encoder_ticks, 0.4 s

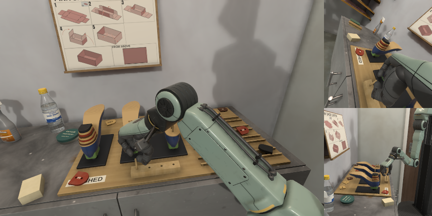R joints -21 0 125 1 -83 -2, 519 193 76, 9 3 -100, 91 40 9, 8, tips 22 37 129, 24 75 131, 8 53 89, -14 48 80. Torso joints 623. Base. Camera 144 282 423, 80 -41 -43, -47 -88 -5
1810,2043,3473,2063,1108,2021,8,22,37,129,24,75,131,8,53,89,-14,48,80,623,0,0,2048

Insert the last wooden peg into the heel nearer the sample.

1809,2031,3460,2063,1132,2023,5,22,40,129,24,71,131,8,53,90,-14,48,80,623,0,0,2048
